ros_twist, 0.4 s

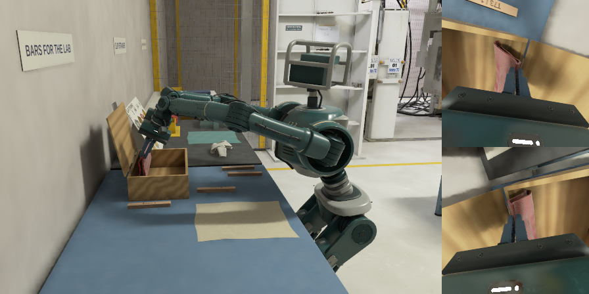R 671 -225 162, 47 0 -88, -88 0 -47, 4. L 667 16 162, 47 0 -88, 88 1 47, 4. Base. Camera 502 1343 563, -9 -96 -28, -100 9 0

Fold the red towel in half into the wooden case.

right_twist: {linear: {x: -0.103, y: -0.001, z: -0.076}, angular: {x: 0.01, y: 0.26, z: 0.00}}
right_gripper: {position: 0.000}
left_twist: {linear: {x: -0.104, y: -0.001, z: -0.076}, angular: {x: -0.01, y: 0.26, z: 0.00}}
left_gripper: {position: 0.000}
cmd_vel: {linear: {x: 0.000, y: 0.000}, angular: {z: 0.000}}
